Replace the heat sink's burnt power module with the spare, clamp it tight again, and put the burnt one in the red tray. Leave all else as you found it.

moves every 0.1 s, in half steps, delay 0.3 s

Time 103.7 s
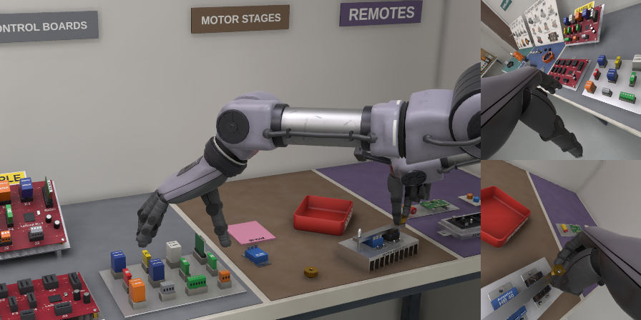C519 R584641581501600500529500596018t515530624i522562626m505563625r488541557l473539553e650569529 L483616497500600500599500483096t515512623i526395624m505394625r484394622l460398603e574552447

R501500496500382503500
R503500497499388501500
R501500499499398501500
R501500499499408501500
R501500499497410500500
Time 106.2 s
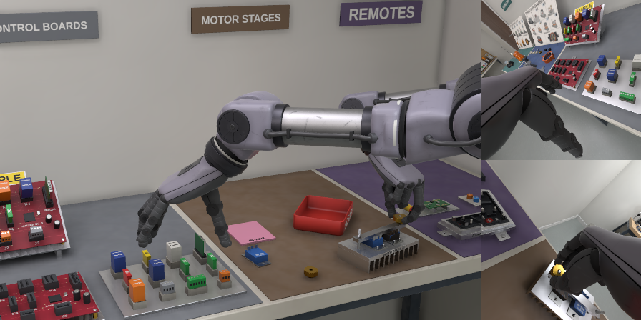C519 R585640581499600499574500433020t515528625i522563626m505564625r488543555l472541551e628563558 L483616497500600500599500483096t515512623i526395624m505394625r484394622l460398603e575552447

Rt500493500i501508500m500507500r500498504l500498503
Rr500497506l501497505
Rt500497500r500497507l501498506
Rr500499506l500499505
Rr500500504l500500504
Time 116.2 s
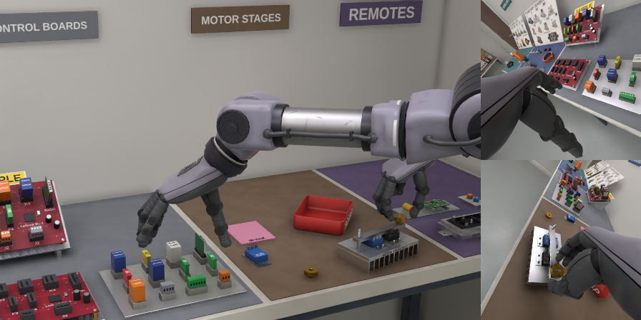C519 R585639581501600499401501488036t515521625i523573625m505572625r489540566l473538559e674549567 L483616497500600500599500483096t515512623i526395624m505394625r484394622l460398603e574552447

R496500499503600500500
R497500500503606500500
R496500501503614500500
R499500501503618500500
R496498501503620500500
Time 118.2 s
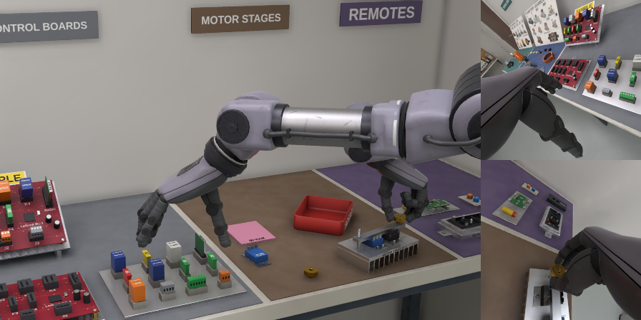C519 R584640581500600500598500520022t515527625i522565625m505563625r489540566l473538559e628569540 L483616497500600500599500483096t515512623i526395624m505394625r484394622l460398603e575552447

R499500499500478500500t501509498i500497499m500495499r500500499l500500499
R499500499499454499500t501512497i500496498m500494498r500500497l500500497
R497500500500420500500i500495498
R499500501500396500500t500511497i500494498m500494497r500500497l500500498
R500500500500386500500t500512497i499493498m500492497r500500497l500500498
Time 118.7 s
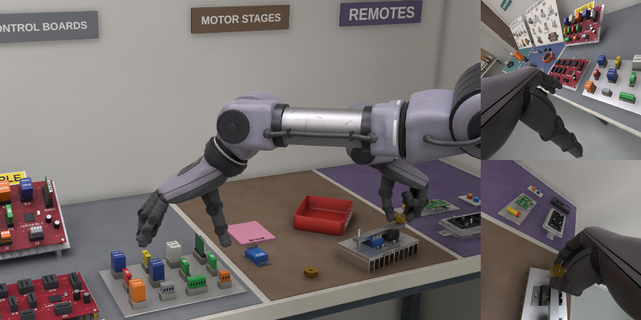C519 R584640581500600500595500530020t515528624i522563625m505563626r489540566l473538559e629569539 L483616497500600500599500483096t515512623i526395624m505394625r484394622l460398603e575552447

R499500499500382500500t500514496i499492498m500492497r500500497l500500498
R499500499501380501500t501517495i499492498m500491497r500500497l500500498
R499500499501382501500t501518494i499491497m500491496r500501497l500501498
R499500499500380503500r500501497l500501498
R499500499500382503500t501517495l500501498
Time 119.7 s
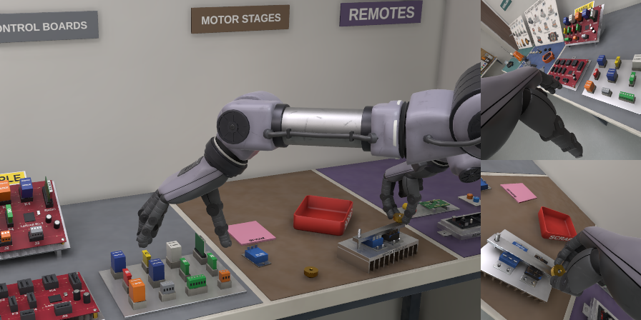C519 R584640581502600501435500576018t515529624i522562625m505562625r488542556l472539552e670563536 L483616497500600500599500483096t515512623i526395624m505394625r484394622l460398603e575552447

R500500500499412501500
R500500500500410500500
R500500500499410499500
R500500500499406499500
R500498500496402499500
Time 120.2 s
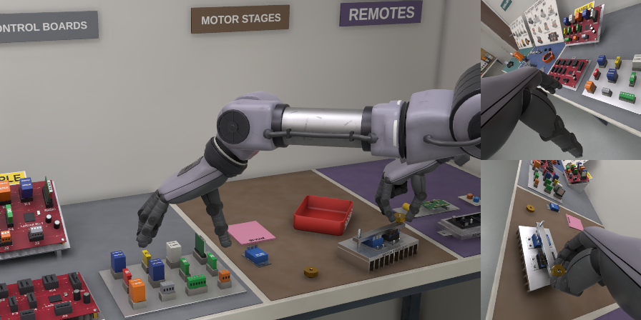C519 R584640580500600501400500503018t515529624i522562625m505561625r488542556l472540551e676554556 L483616497500600500599500483096t515512623i526395624m505394625r484394622l460398603e575552447

R500498500496392499500
R500498500497384500500
R500498500497378500500
R500498500497382497500
R500498500499380496500
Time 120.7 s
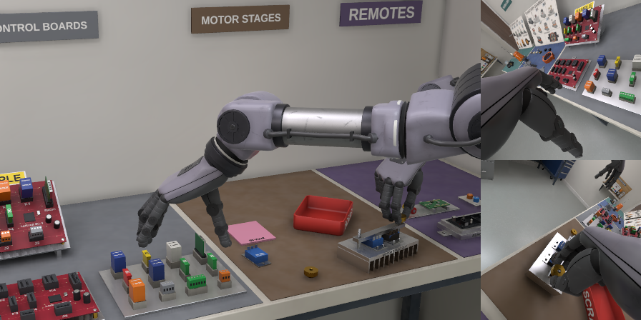C519 R584640580500600501434501425018t515529624i522562625m505561625r488542556l472540551e664549574 L483616497500600500599500483096t515512623i526395624m505394625r484394622l460398603e575552447

R500498500500380497500
R499498501500382497500
R499498501500394497500
R499498501501422496500
R500496500501450496500t500510498i500495499m500495499r500501500
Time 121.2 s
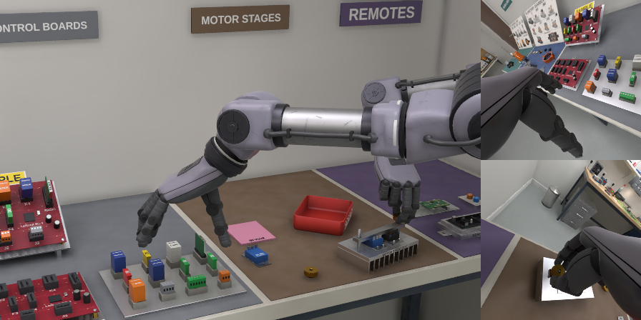C519 R584640581498600500532501405018t515529624i522562625m505561625r488542556l472540551e640558568 L483616497500600500599500483096t515512623i526395624m505394625r484394622l460398603e575552447

R499494499500476497500t500501500i500499500m500499500r500501500
Rt500499500i500501500m500500499r500499500
Rm500501499r500499500
R500498500501500499500t500500499i500501500
Rt500500499i500501500m500501500
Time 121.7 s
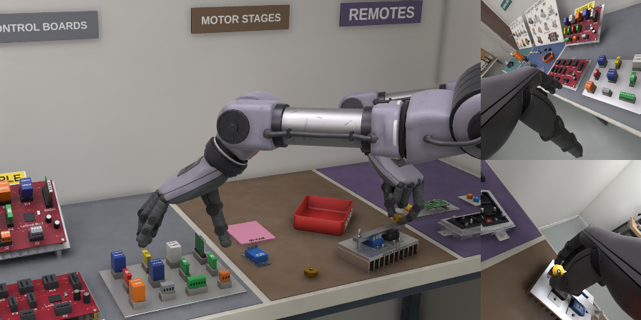C519 R584640581499600499574500433020t516527625i522563625m505562626r488543556l472540551e628563558 L483616497500600500599500483096t515512623i526395624m505394625r484394622l460398603e575552447

Rt500496500i500504500m500505500
Rt499493500i501507500m500509500r500499504l500499504
Rt499495500r500499505l501498505
Rt500498500r500499505l500498505
R500500500500516500500i500502500r500499506l500499504
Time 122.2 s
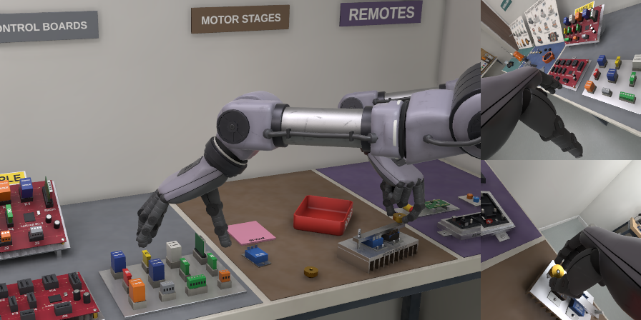C519 R584639581500600500574500433027t516525624i522566625m505566625r488542556l472539551e628563558 L483616497500600500599500483096t515512623i526395624m505394625r484394622l460398603e575552447

R500500500500536500500l500500503
R501498501500566500500r500500503
R501496501500594500500l500500501
R501496501500612500500r500500501
R503496500499620501500
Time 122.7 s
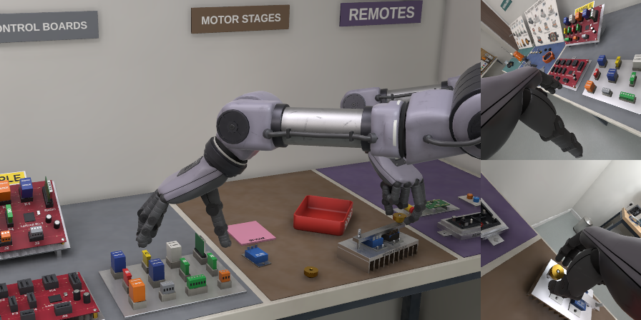C519 R584639581500600500562500421036t515521624i523572625m505572625r489540565l473537559e629563560 L483616497500600500599500483096t515512623i526395624m505394625r484394622l460398603e575552447

R503498497499622501500
R501498499499618501500
R499500499499620501500
R500500497500620503500
R500502497500612503500
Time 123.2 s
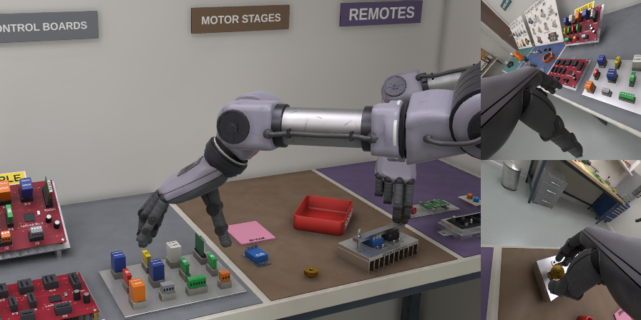C519 R585639581501600501469501405036t515521624i523572625m505572625r489540566l473537559e650553574 L483616497500600500599500483096t515512623i526395624m505394625r484394622l460398603e575552447

R500500497501602504500
R499500499501596504500
R497498497501594504500
R497498497503592503500
R497500497501590501500
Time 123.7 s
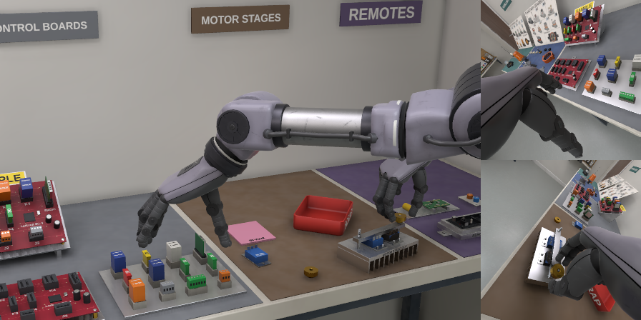C519 R585639581501600500404501473036t515521624i523572625m505572625r489540566l473537559e671548570 L483616497500600500599500483096t515512623i526395624m505394625r484394622l460398603e574552447

R497500497501594501500
R497500500503596500500
R497500500503606500500
R497500500503616500500
R497500500503620500500
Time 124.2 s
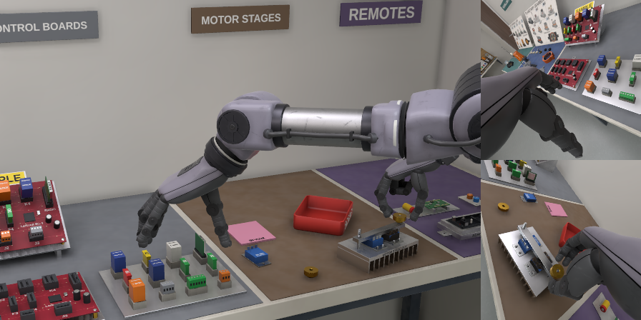C519 R584639580500600498414501551036t515521624i523572625m505572625r489540566l473537559e677556548 L483616497500600500599500483096t515512623i526395624m505394625r484394622l460398603e575552447

R497500503504622499500
R499500501503620497500
R497498500501620499500
R499498501500620497500
R499498501500620497500
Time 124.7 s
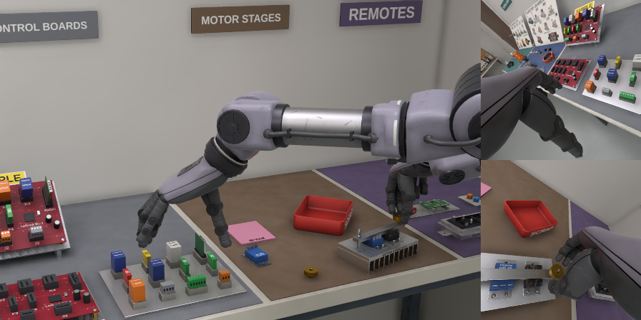C519 R584639581499600500497500600036t515521624i523572625m505572625r489540566l473537559e662566531 L483616497500600500599500483096t515512623i526395624m505394625r484394622l460398603e575552447

R499498501500618497500
R500498500500610497500t500502500i500498500m500498500
R501498501500584497500t500505500i500495500m500496500
R501500501500558497500
R501506499499530499500t500504500i500495500m500496500
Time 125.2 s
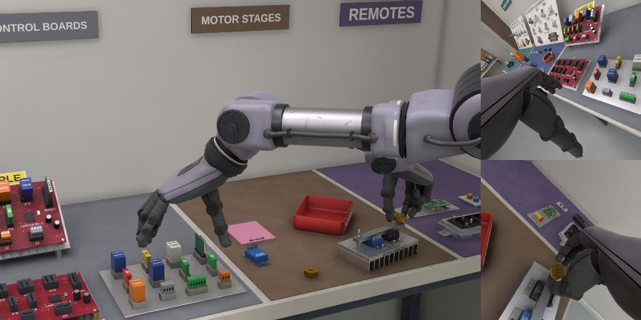C519 R584639581499600500585501553036t515521624i523572625m505572625r489540566l473537559e637570534 L483616497500600500599500483096t515512623i526395624m505394625r484394622l460398603e575552447

R499508499t500503500i500495500m500496500
R500506500t500503500i500495500m500496500
Rt500504500i500495500m500496500
Rt500501500i500500499m500496500
Rt500499500i500501500m500496500
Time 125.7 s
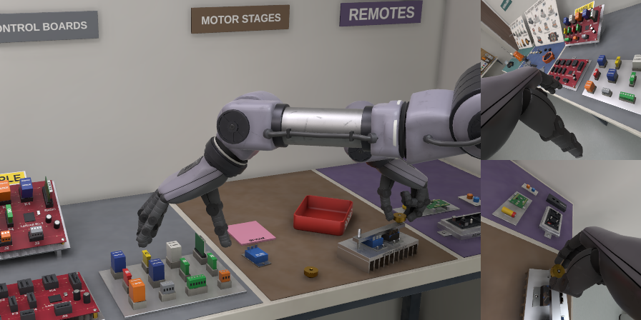C519 R584640581500600500598500520023t515527624i522565625m505566625r489540566l473537559e628569540 L483616497500600500599500483096t515512623i526395624m505394625r484394622l460398603e575552447

R500500500500494500500t500506498i500496499m500499499
R499500499500476500500t501513497i499492499m500496498r500500497l500500498
R499502499500450500500t501512497m500497498
R499502499500418500500t501512497m500495498r500500497l500500497
R499500499500394500500t501512497i499492498r500500497
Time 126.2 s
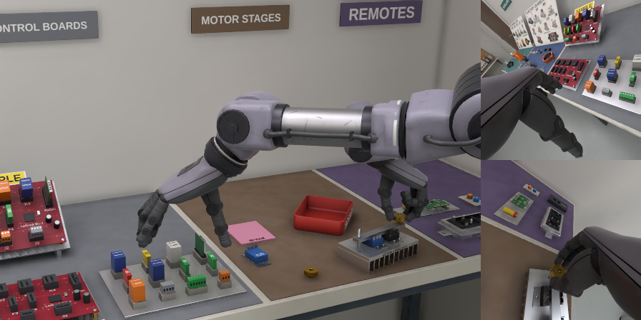C519 R584640581500600500597500523020t515528624i522563625m505563625r489540566l473537559e628569540 L483616497500600500599500483096t515512623i526395624m505394625r484394622l460398603e575552447

R500500497500380500500t501514496i499491497m500494498r500500497l500500498
R501500499500376500500t501516495m500493497r500500497l500500498
R501500499501376501500t501517495i499490497r500501497l500500498
R501500499501378501500m500493497r500501497l500501498
R501500499501376501500i499490497l500501498
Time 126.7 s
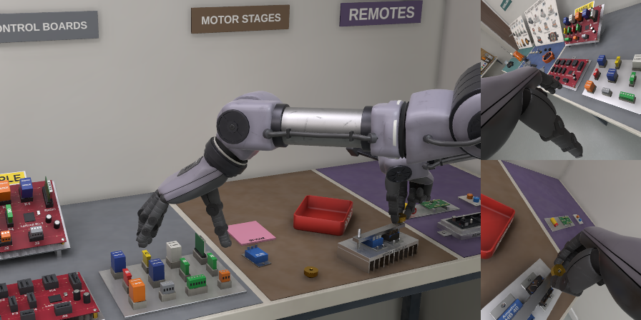C519 R584640581500600499559500581018t515530624i522563626m505563625r489540561l473537556e642570531 L483616497500600500599500483096t515512623i526395624m505394625r484394622l460398603e574552447

R501500499500378500500r500501498l500501498
R503500497499378501500
R503500497499380501500
R503500500497392503500r500502499l500501499
R503500500499402501500
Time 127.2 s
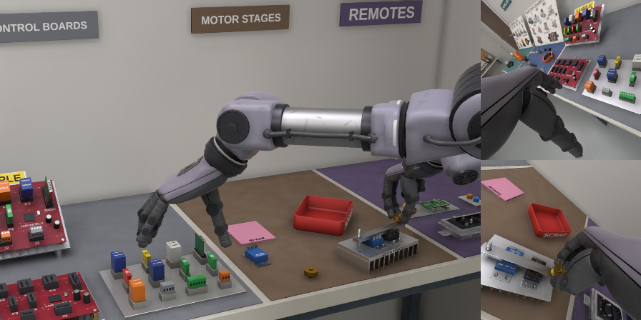C519 R584640580501600501447500585018t515530624i522562626m505563625r488541557l473538552e667564534 L483616497500600500599500483096t515512623i526395624m505394625r484394622l460398603e574552447

R503500500499408501500
R503500500499410501500
R503500500497410500500
R503500500499406499500
R501500501499402499500
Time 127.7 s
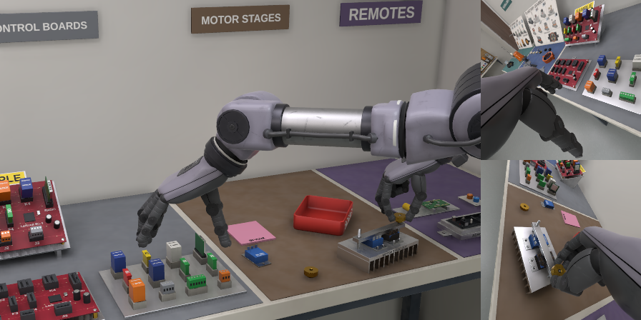C519 R584640580500600501401500512018t515530624i522562626m505563625r488543555l472539551e676555553 L483616497500600500599500483096t515512623i526395624m505394625r484394622l460398603e575552447

R501500501497398500500
R501500501496390499500
R501500501497382497500
R500500500499378499500
R500500500499378499500
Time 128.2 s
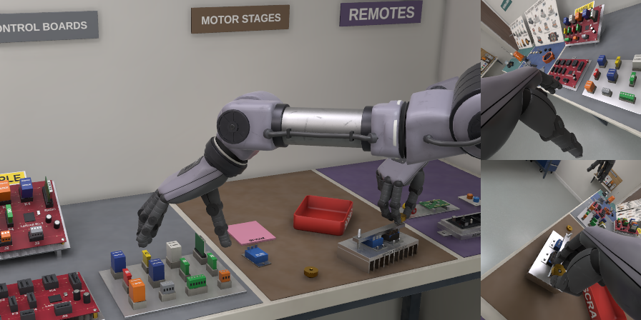C519 R585640580499600501425500433018t515530624i522563626m505563625r488543555l472539551e667548573 L483616497500600500599500483096t515512623i526395624m505394625r484394622l460398603e575552447

R500500500497376497500
R500498500499390496500
R499498499500416497500
R499500499500444497500
R499500499500472497500
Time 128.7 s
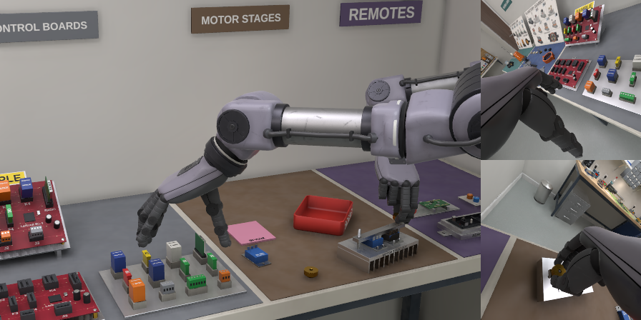C519 R585640581498600500522500402018t515530624i522562626m505563624r488543555l472539551e642557570 L483616497500600500599500483096t515512623i526395624m505394625r484394622l460398603e575552447

hold
hold
hold
R501498499
R501496499
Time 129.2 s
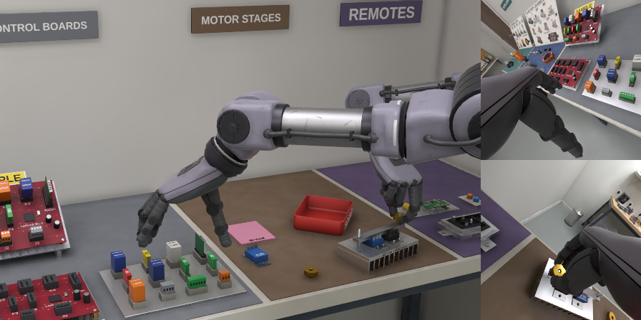C519 R584640581500600500554500416018t515530624i522562626m505563624r488543555l472539551e631561563 L483616497500600500599500483096t515512623i526395624m505394625r484394622l460398603e575552447

R500494500501500499500
R499490499
R499488499
R500488500
R500488500
R500488500
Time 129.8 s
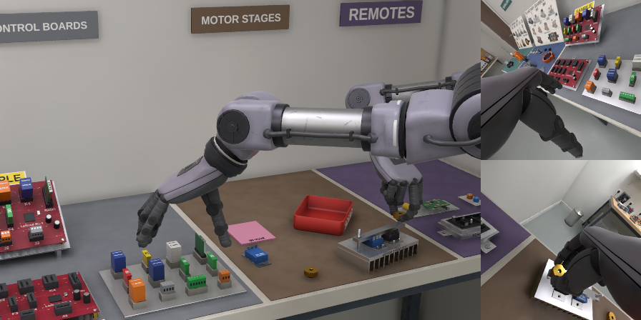C519 R584639581500600500554500416018t515530624i522562626m505563624r488543555l472539551e632561563 L483616497500600500599500483096t515512623i526395624m505394625r484394622l460398603e575552447

R500490500
R500494500
hold
Rt503517495i499489496m500493498l500501500
hold
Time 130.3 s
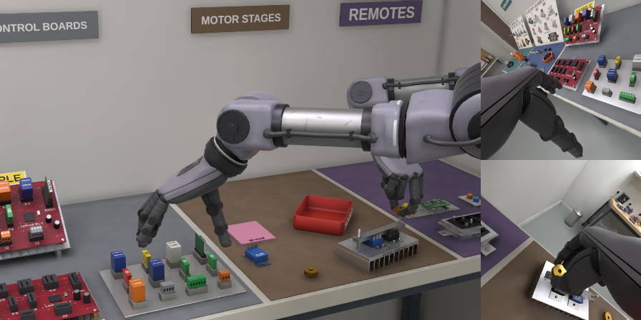C519 R584636581500600500554500416018t515530624i522562626m505563624r488543555l472539551e634561564 L483616497500600500599500483096t515512623i526395624m505394625r484394622l460398603e575552447

R500498503500506500500
R496496510500520500500
R490494524500544500500
R483494539499576501500
R478490552500600503500
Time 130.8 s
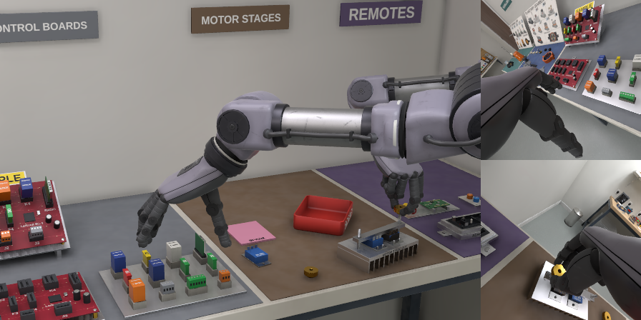C519 R584635581500600500552500415018t515530624i522562625m505563625r488543555l472540551e634560565 L483616497500600500599500483096t515512623i526395624m505394625r484394622l460398603e575552447

R475488561500616503500
R474486559499616501500
R475488552499602501500
R481502538499576501500
R488532522500548503500
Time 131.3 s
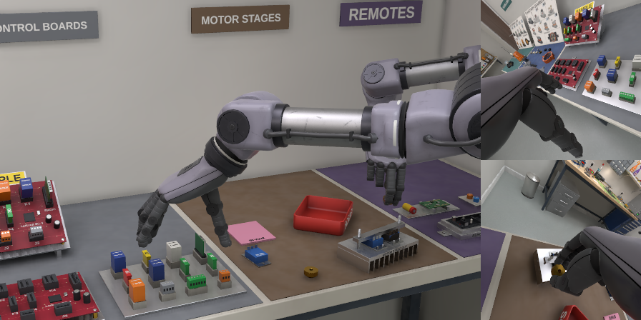C519 R580634591500600501487501401018t516530624i522562625m505563625r488543555l472540551e642551578 L483616497500600500599500483096t515512623i526395624m505394625r484394622l460398603e575552447

R494566511501524501500
R496594504501510501500
R497598500
R499576499
R500546500t500510497i500493498m500496498
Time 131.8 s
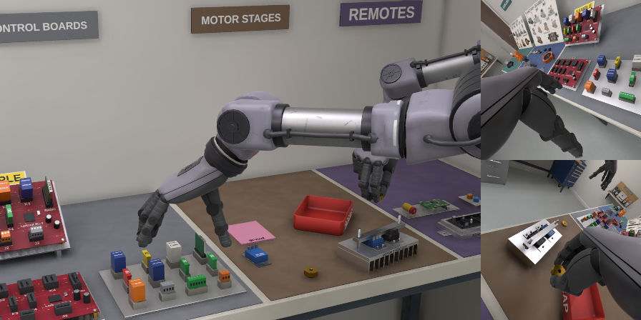C519 R576639600500600500434500425018t516530624i522562625m505563625r488543555l472540551e646549581 L483616497500600500599500483096t515512623i526395624m505394625r484394622l460398603e575552447

R500518500t500502500i500499500m500499500
Rt500499500i500501500m500501500
R500498500
Rt501500500i500501500m500501500
Rt500499500i500501500m500501500
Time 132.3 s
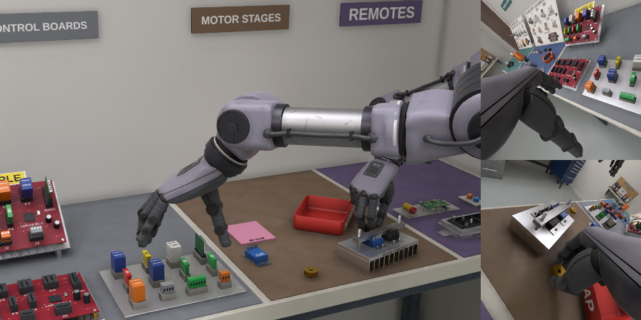C519 R576655600500600500433500426019t515529624i522563626m505563625r488543555l472540551e630554574 L483616497500600500599500483096t515512623i526395624m505394625r484394622l460398603e575552447

Rt500496500i500504500m500504500
R500498500t500494500i501507500m500506500r500498504l500498503
R500486500t500496500r500497506l501498505
R500470500t500499500m500503500r500498507l501498506
R501442501r500499506l500499505
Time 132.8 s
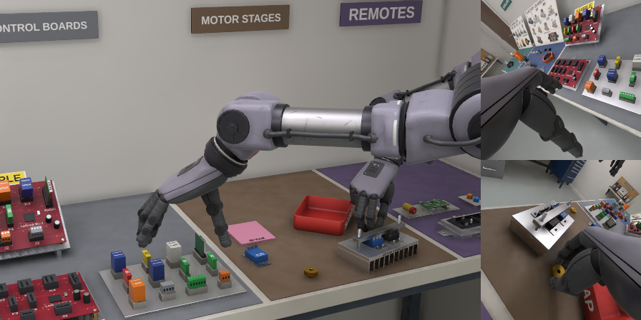C519 R576655600500600500433500426025t515526625i522565626m505566625r488543555l472540551e630554574 L483616497500600500599500483096t515512623i526395624m505394625r484394622l460398603e575552447

R501418501
R501420499r500500503l500500502
R500444497
R500470497r500500501
R500488500
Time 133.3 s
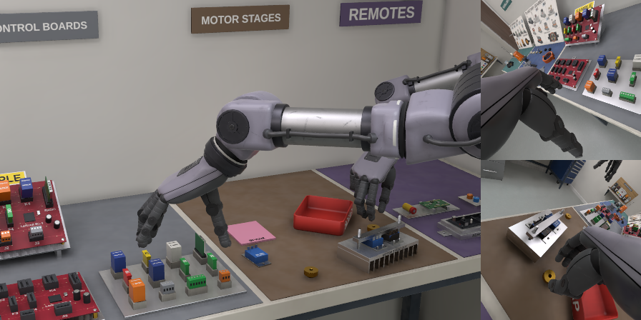C519 R576644600500600501433501426034t515523625i523571626m505571625r489540564l473538558e643551578 L483616497500600500599500483096t515512623i526395624m505394625r484394622l460398603e574552447

hold
hold
Ri500501500
Rt499494501i500507501m500493496
Rt499482502i502519502m500481482
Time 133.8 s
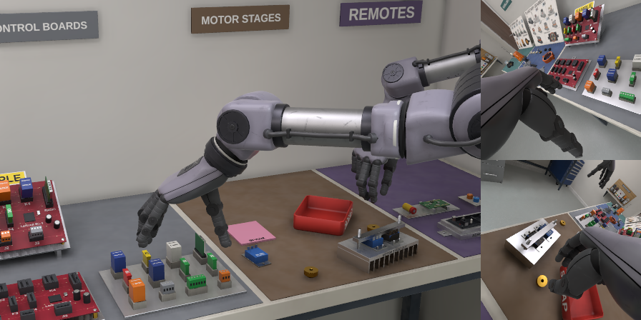C519 R576636600500600500433500426034t516523625i523571626m505571625r489540566l473538559e648547582 L483616497500600500599500483096t515512623i526395624m505394625r484394622l460398603e575552447

Rt500472500i503527500m500474462
Rt500473497i502524497m500484461
Rm500495475
Rt500492498m500498490
Rm500499494
Rm500499495
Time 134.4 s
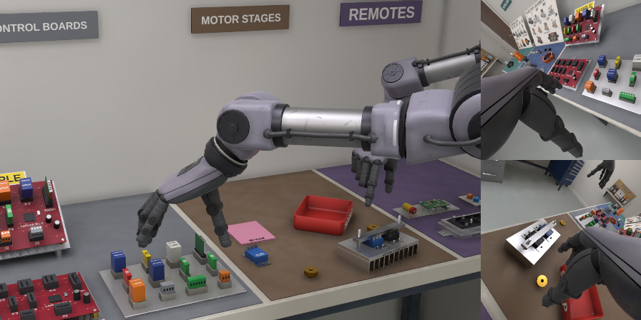C519 R576636600500600500433500426056t515500626i525596627m505546595r489540566l473538559e648547582 L483616497500600500599500483096t515512623i526395624m505394625r484394622l460398603e575552447

R500500500500498500500t500501501i500501500m500500497
R499500493500490500500t500504501i500498500
R497502480500478500500t500508502i499494500
R493506459500456500500t500510501i499491499
R491508439500432500500t500511501i499491498
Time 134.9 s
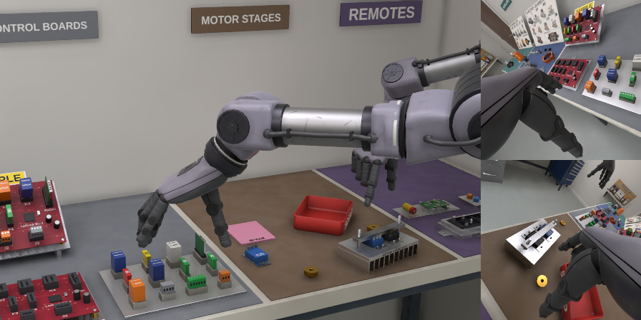C519 R576636600500600500433500426069t515488623i525601626m505543575r489540566l473538559e648547582 L483616497500600500599500483096t515512623i526395624m505394625r484394622l460398603e575552447

R490508424500414500500i499491493
R490510412499402499500i499491489
R490510412500404497500t500502496i499491487
R490508424500414497500t500506492i499491491
R492506443501436499500t500509488i499491496
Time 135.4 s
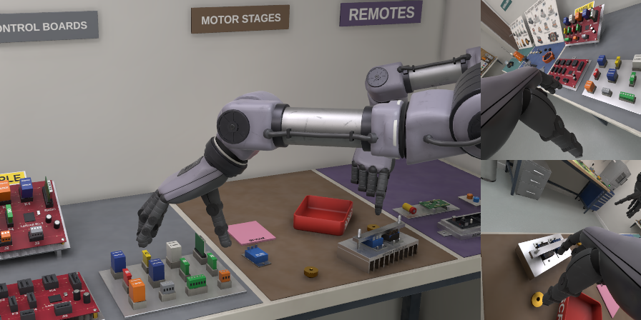C519 R574637588499600500472500404047t515503626i524587623m505543574r489540566l473538559e640554575 L483616497500600500599500483096t515512623i526395624m505394625r484394622l460398603e575552447

R495504463500458500500t500509486i499490498
R499502484500480497500t500509491i499494500
R501500496500492497500t500510496i499496500
R500500500t500509499i500499500
Rt501502499i500496499m500500499r500500499
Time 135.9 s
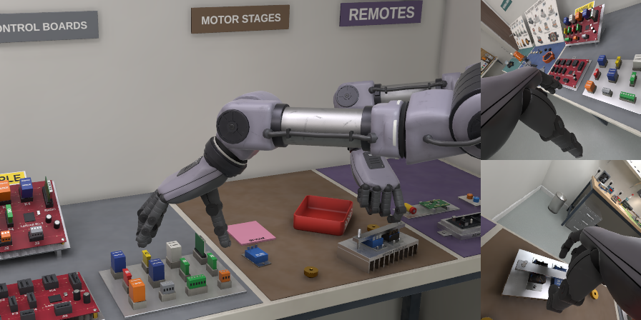C519 R572639571499600500536500407029t515513613i523571610m505543574r489540566l473538559e626563559 L483616497500600499599500483096t515512623i526395624m505394625r484394622l460398603e575552447

Rt500499500i500499500m500500499r500499500
R500502500t500501500m500501500
R500518500t500501500i500500499m500500501
R500534500t500505499i499494498m500500498r500501498l500500498
R500542497t500502500i500497500m500499500r500501500l500500501
